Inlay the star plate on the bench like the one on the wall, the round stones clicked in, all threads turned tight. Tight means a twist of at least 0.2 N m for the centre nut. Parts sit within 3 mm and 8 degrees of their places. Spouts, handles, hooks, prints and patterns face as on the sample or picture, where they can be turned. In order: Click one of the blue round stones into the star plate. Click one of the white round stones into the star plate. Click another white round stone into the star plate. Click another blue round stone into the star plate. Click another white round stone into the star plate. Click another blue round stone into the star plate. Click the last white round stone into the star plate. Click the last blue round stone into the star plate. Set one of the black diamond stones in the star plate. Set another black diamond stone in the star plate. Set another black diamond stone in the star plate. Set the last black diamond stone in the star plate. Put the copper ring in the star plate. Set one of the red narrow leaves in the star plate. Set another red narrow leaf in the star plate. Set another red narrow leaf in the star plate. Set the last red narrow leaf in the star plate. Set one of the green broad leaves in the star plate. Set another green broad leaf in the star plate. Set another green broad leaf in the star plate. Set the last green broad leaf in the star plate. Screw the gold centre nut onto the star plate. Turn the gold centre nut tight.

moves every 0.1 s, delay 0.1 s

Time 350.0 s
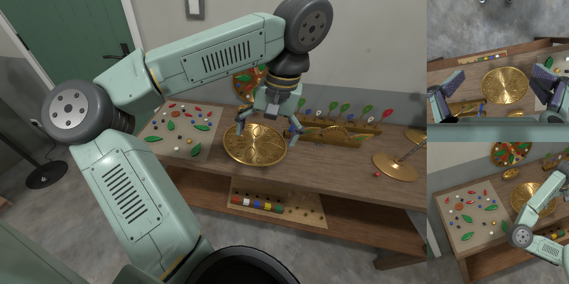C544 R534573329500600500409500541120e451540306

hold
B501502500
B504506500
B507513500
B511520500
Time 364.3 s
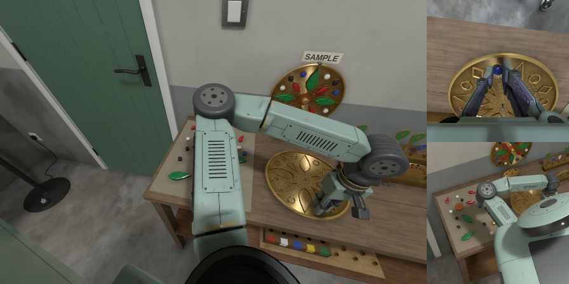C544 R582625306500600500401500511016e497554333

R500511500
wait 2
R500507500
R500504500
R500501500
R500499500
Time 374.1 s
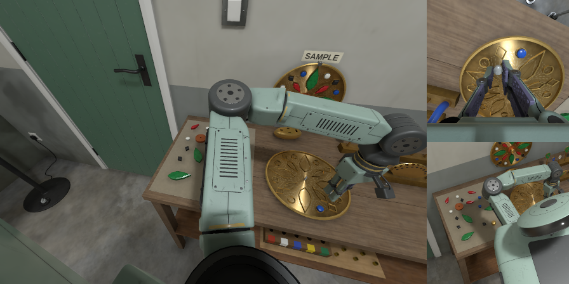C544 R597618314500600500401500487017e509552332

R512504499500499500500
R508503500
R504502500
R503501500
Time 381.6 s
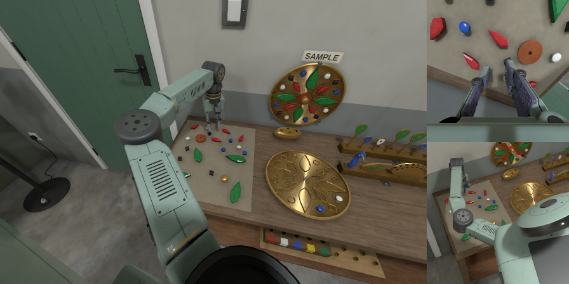C544 R494619403501600500403501477031e456564321

R488501511
R493501507
R497501503
R499500501
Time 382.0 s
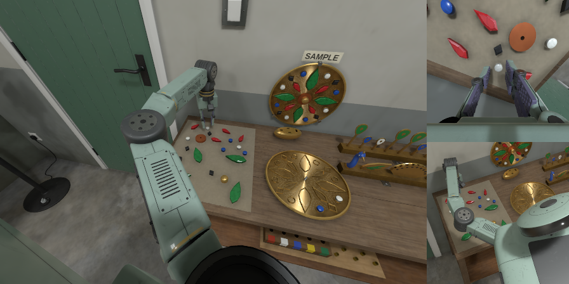C544 R490619407501600500403501477031e457564322

hold
hold
R500500500
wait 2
R500503501500499500500
R500506501
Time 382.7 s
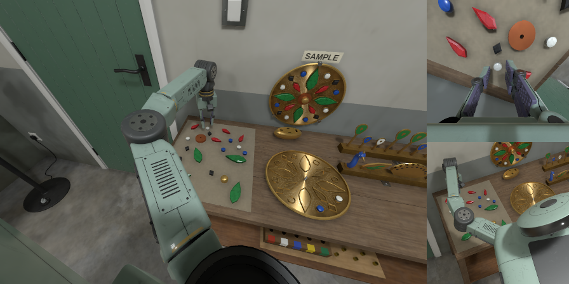C544 R489619407500600500403501477031e457564322

R500508501
R500509501499500501500
R500509500
R501508500500500500500
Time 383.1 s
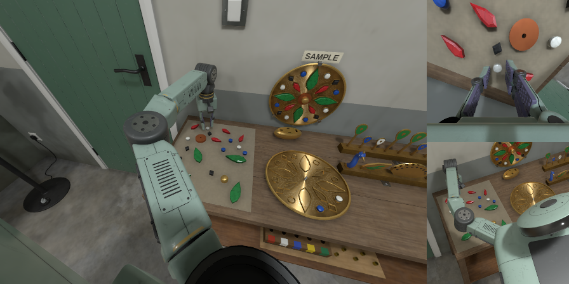C544 R489623407500600499403499476031e458566323

R500506500
hold
R500501500
R500500500500500500477
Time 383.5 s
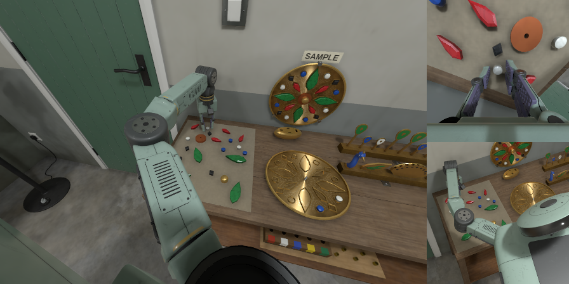C544 R489625407500600500403500476031e458567323

hold
hold
hold
hold
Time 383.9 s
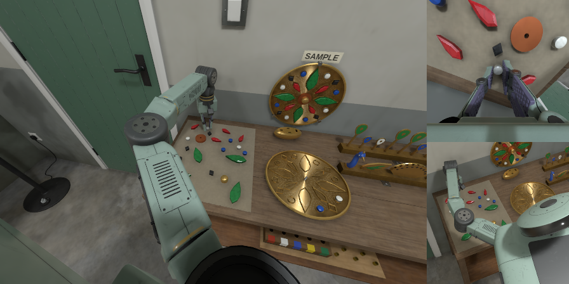C544 R489625407500600500403500476017e458567323

hold
hold
hold
hold
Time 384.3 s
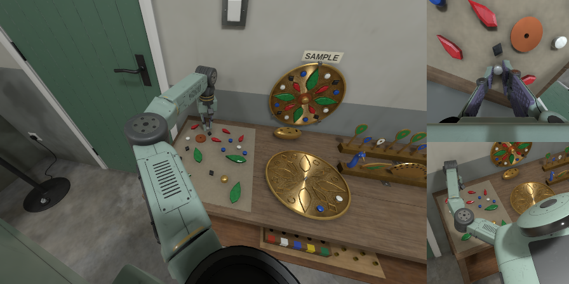C544 R489625407500600500403500476017e458567323

hold
R500498500
R500495500
R500491500
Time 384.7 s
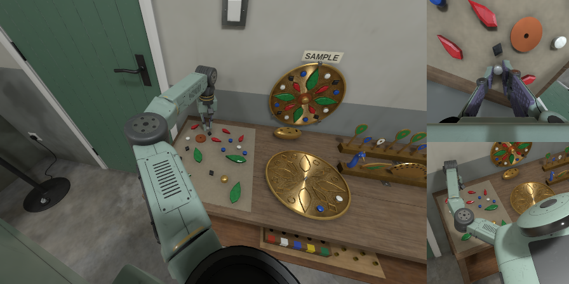C544 R489624407500600500403500476017e458566323

R501489499
R506488497
R513489494500501500500
R523491489500503500500
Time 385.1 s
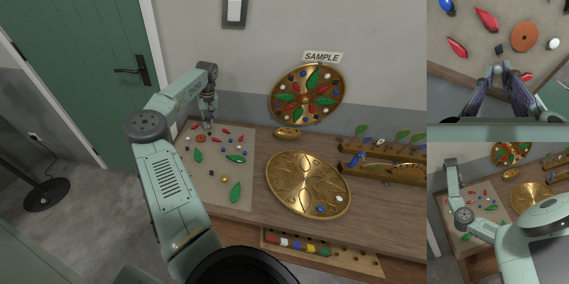C544 R492619406500600500403500477017e458564322

R532493485500503500500
R540496480499504500500
R546498477499504500500
R549500476499504500500
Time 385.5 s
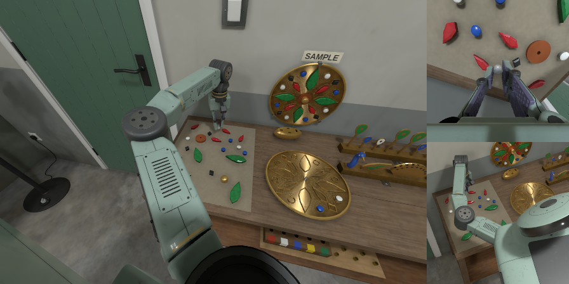C544 R505617400499600500402499481017e459562322

R549500477500504499500
R549500477500505499500
R548500477500505500500
R550500476500505500500
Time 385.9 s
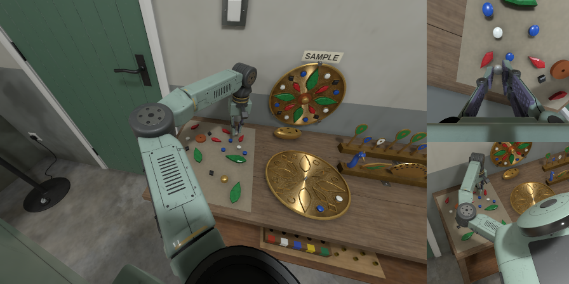C544 R528617389499600500401500489017e464561325

R548500477500504500500
R549500476499504499500
R548500477499504499500
R548500477500504499500
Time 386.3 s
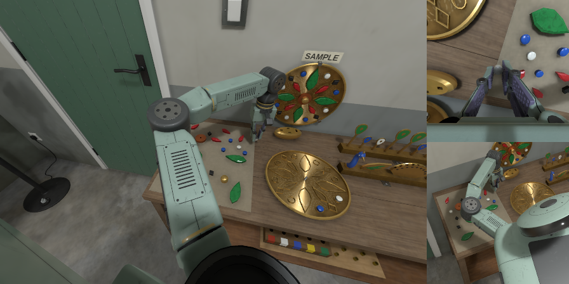C544 R546617380500600500400500494017e471560328

R548500476500505500500
R548500476500505500500
R548500477500504500500
R549500476500504499500
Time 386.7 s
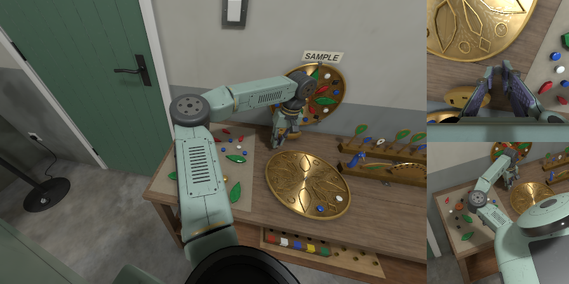C544 R569617369499600500400499501017e486559333

R549500476500504499500
R546500478500504500500
R543501480500504500500
R537502482500504500500
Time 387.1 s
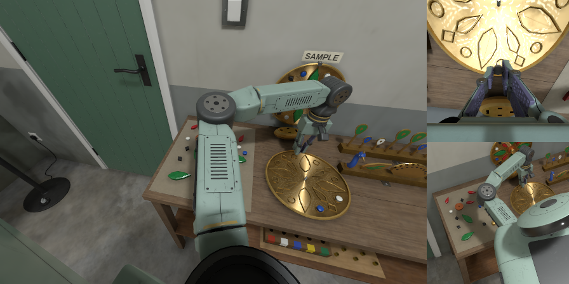C544 R588617360499600500400499507017e502559334

R531503485500503499500
R523504488500502499500
R517504491
R512504494500501500500
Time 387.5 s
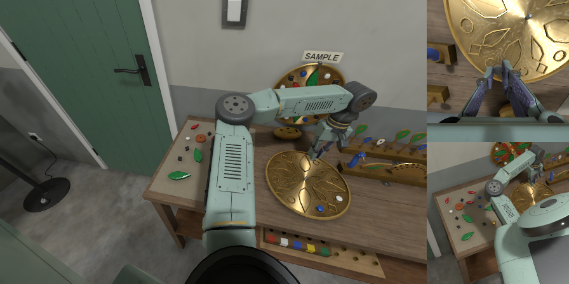C544 R599619354500600500401500510017e511560334

R508503497500501500500
R504502498
R503501499
hold
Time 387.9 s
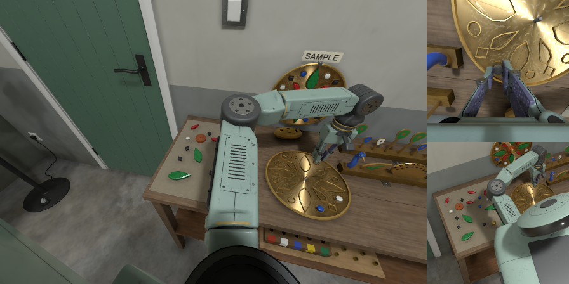C544 R601620353500600500401500511017e513561334

hold
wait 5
R500502500
R500504500
R500506500
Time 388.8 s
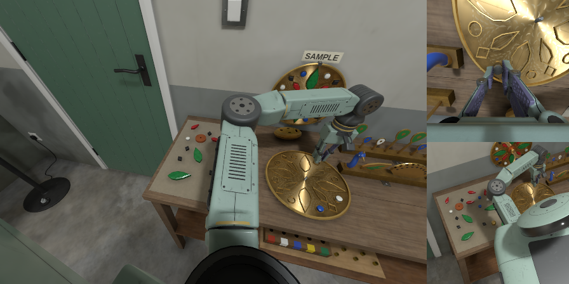C544 R601621353500600500401500511017e513561334

R500506500
R500505500
R500504500
R500504500
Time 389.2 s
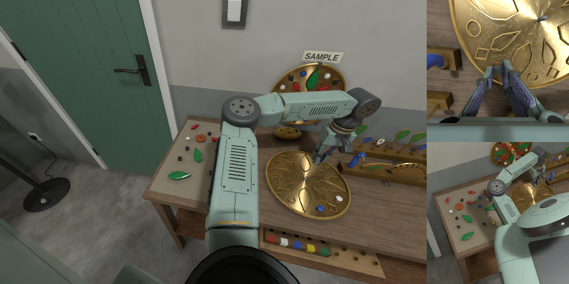C544 R601623353500600500401500511017e513562335

R500504500
R500505500
R500507500
R500509500
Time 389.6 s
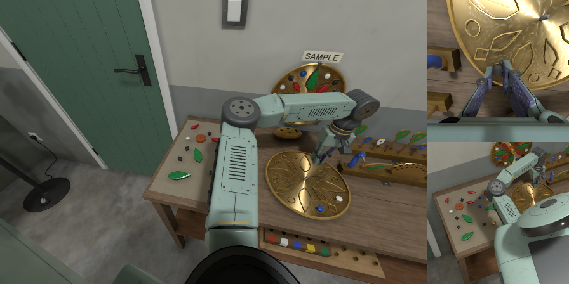C544 R601624353500600500401500511017e513563335

R500511500
hold
hold
R500507500
R500504500
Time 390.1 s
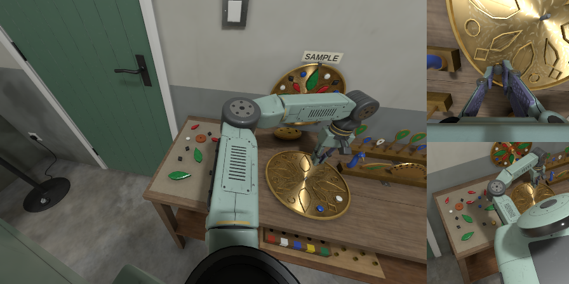C544 R602624354500600500401500511017e514563335

R500501500
R500498500
hold
hold
R500500500
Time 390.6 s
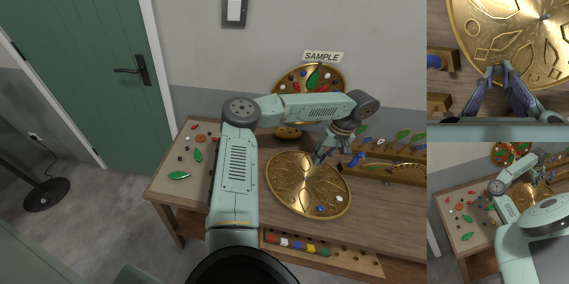C544 R604622353500600500401500512017e516561334

hold
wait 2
R500500500500500500510
R500500500500500500506
hold
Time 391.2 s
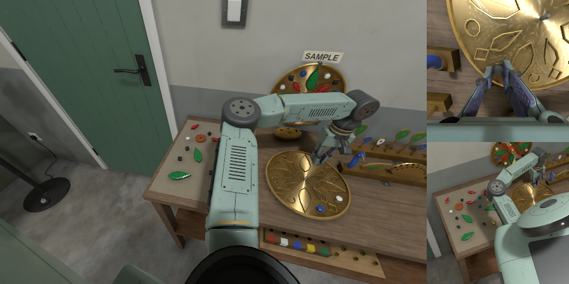C544 R602624353500600500401500511024e513563335

hold
R500499500
R500497500
R500494500
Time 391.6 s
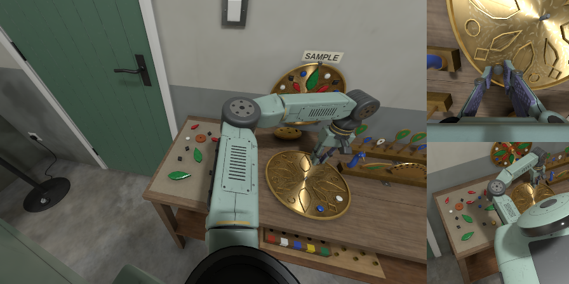C544 R602624353500600500401500511023e513563335

R500492500
R498492500
R492492502
R484493506500500500507
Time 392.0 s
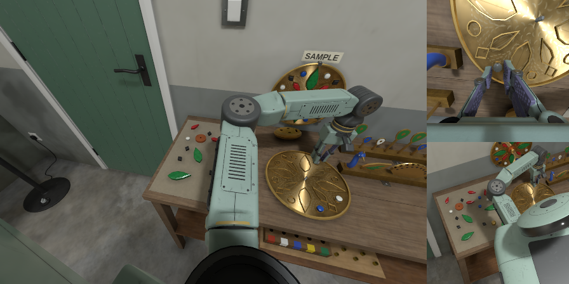C544 R600620354500600500401500511023e512561334

R475494510
R466496513500499500500
R458498516500498500500
R454499517
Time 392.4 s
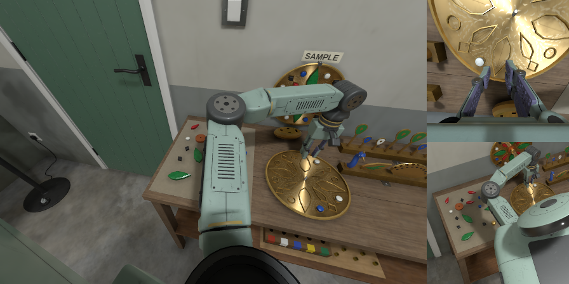C544 R587618359500600500400500510030e500560334

R452499518500499500500
R453500518
R452501519499498500500
R452501518
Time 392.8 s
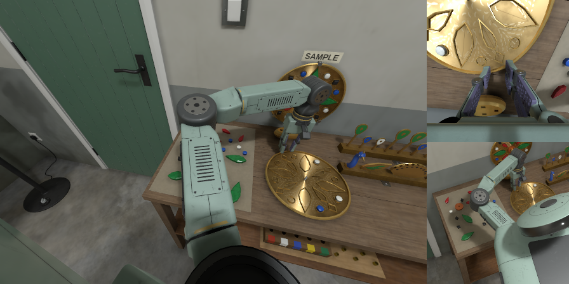C544 R569618365500600500400500509030e487560333

R452500518500499501500
R452499518500499501500
R453499518500498500500
R452500518
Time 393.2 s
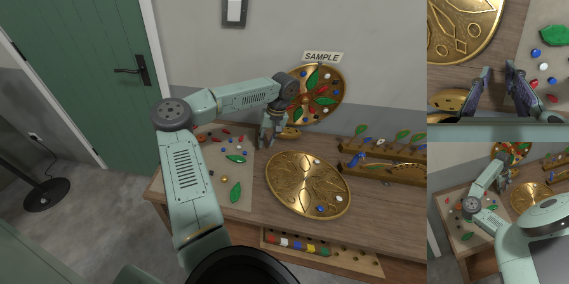C544 R547618374501600500400501506030e469561327

R452501518500499501500
R454501517500499501500
R458502516
R463502514500499500500
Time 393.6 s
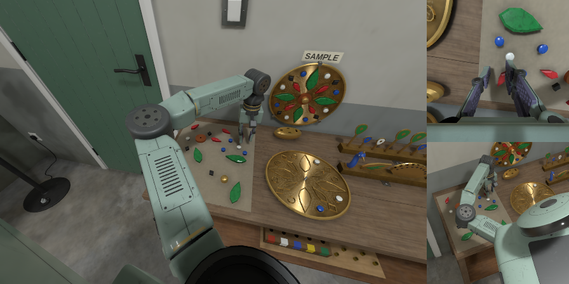C544 R530618380500600500400500505030e461561323

R470502512
R479501508500499501500
R485501505
R491501503
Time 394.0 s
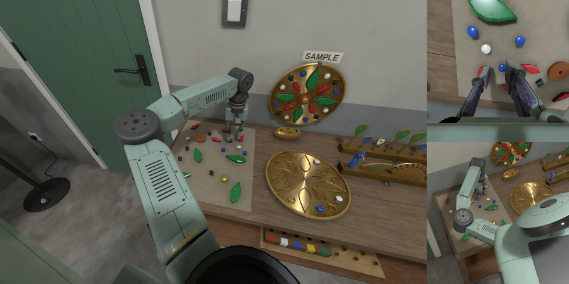C544 R518619384500600500400500504030e455563320

R496501502
hold
hold
R500500500
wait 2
R500502500
R500505500501499499500
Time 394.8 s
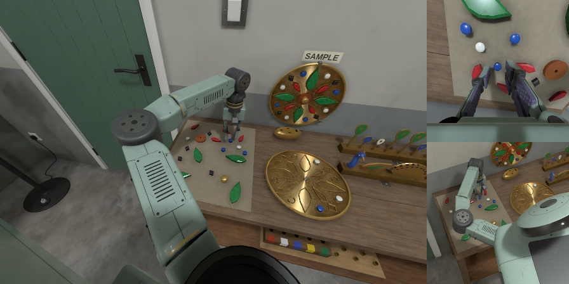C544 R516619385500600500400500503030e454563320

R500509500
R500510501
R500509501
R500508500
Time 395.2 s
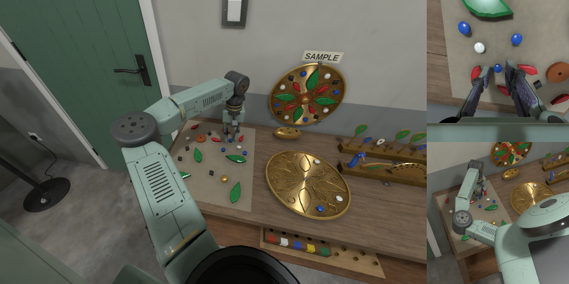C544 R516623385500600501400500503030e454565320

R500505500
R500503500
hold
R500500500500500500478
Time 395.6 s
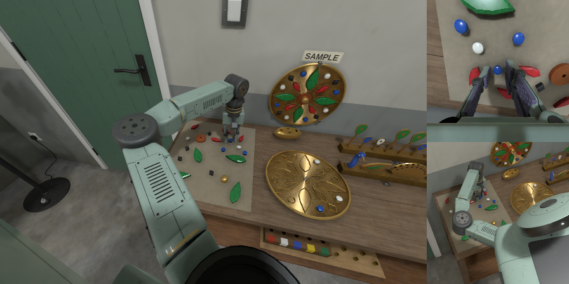C544 R516625385500600501400500503030e454565320

hold
R500500500
hold
hold
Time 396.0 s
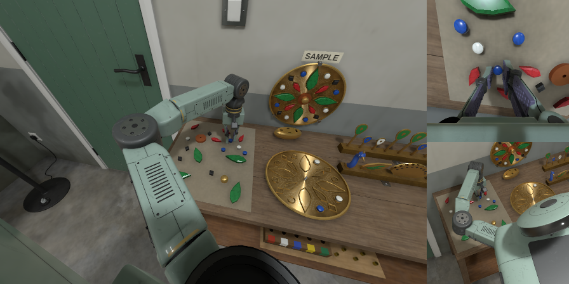C544 R516625385500600501400500503018e454565320

hold
hold
hold
hold
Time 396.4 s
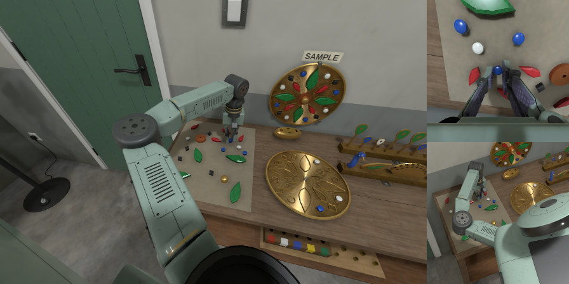C544 R516625385500600501400500503016e454565320

hold
R500498500
R500495500
R500491500
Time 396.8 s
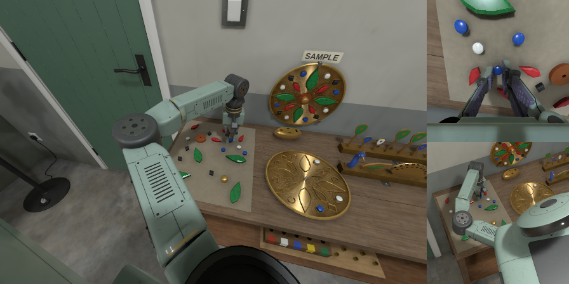C544 R516624385500600501400500503016e454565320

R501489500
R506489498
R512489496500499500500
R521491492500498500500
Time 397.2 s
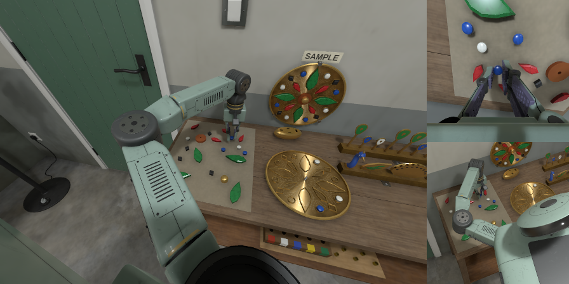C544 R519619384501600501400501502016e455563320

R528493489500498500500
R537496486500497500500
R543498484500497500500
R544500484499497500500
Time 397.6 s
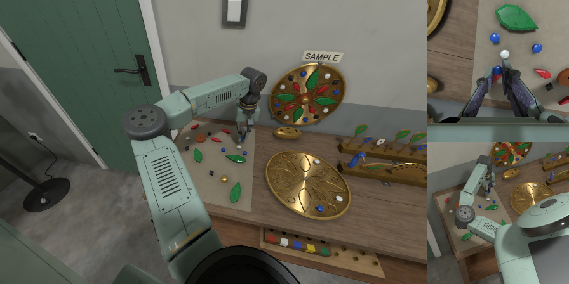C544 R531617380500600501400500498016e459561322

R544500484499497500500
R544500483500497499500
R545500483500497499500
R544500484500497500500
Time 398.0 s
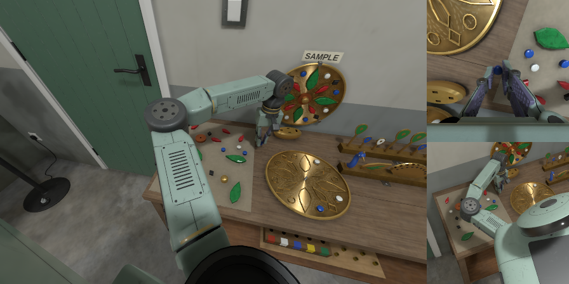C544 R552617372500600500400500494016e472560329

R544500484500496500500
R543500484
R538501485500497499500
R533502487500497499500
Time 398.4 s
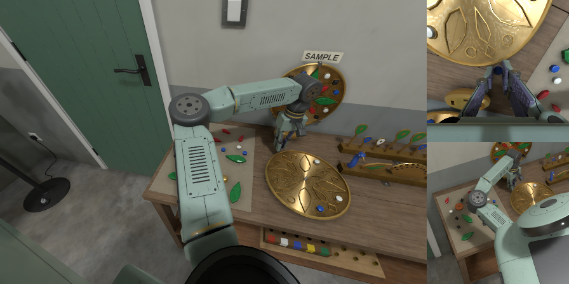C544 R568617366500600500401500490016e483559332

R528503490
R521504493500498500500
R516504494
R511504496
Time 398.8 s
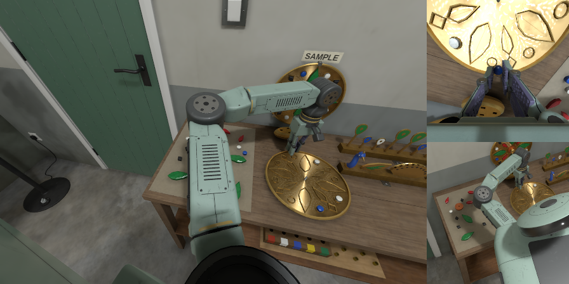C544 R579619362500600500401500486016e493559334

R507503497
R504502498
R502501499
hold
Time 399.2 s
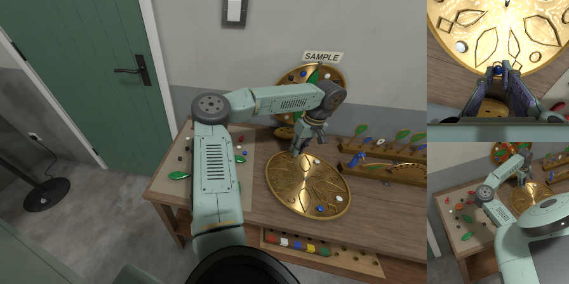C544 R582620361500600500401500486016e495560334

hold
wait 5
R500502500
R500505500
R500506501
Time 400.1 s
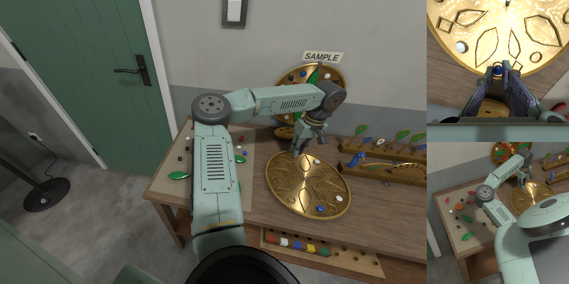C544 R582620361500600500401500486016e495560334

R500506501
R500505500
R500505500
R500504500
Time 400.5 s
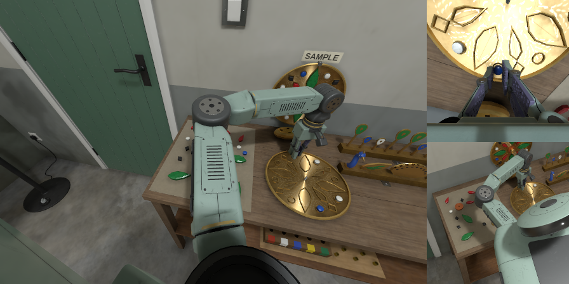C544 R582623361500600500401500486016e495561334

R500504500
R500506500
R500507500
R500510500
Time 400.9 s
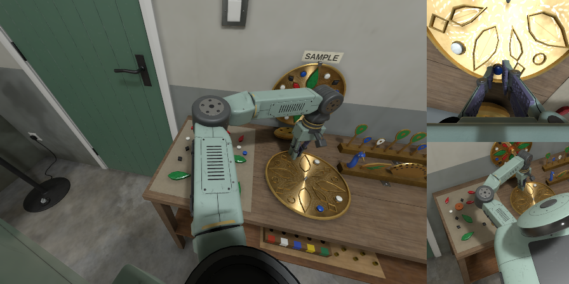C544 R582624361501600500401501486016e495562335

R500512500
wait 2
R500507501
R500504500
R500501500
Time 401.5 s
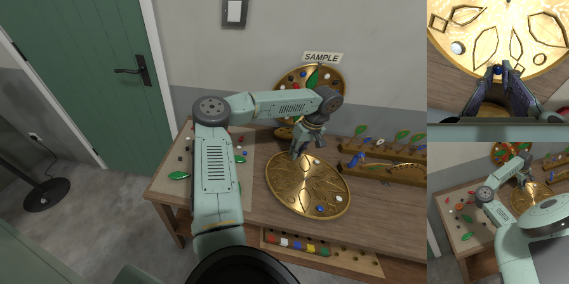C544 R582624362500600500401500486016e495562335

R500499500
R500498500
hold
hold
R500498500500500500510
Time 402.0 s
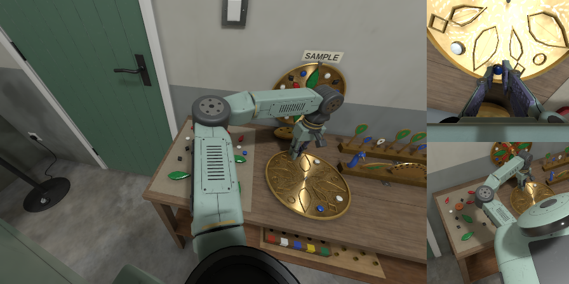C544 R582624361500600500401500486016e495562334

R500498500500499500507
hold
R500500500500500500500
hold
R500498500
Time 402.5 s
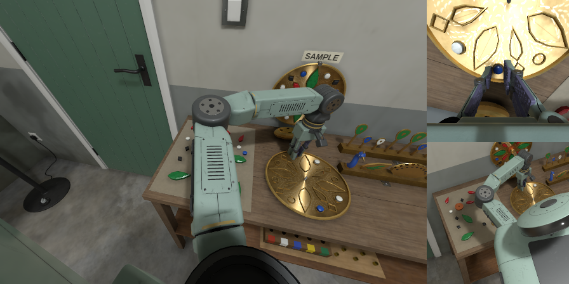C544 R582623361500600500401500485023e495561334

R500495500
R500493500
R497492501
R491492502500499500500
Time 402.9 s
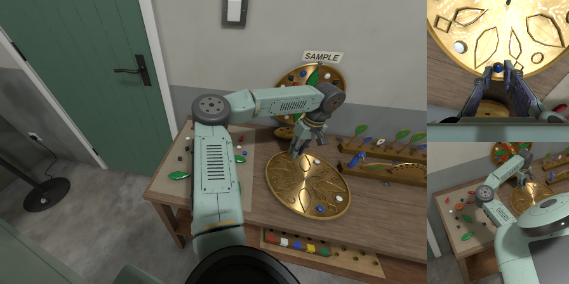C544 R581621361500600501401500485023e495560334

R482493504500497500507
R472495506500495500500
R463497509500493500500
R456499510499492500500
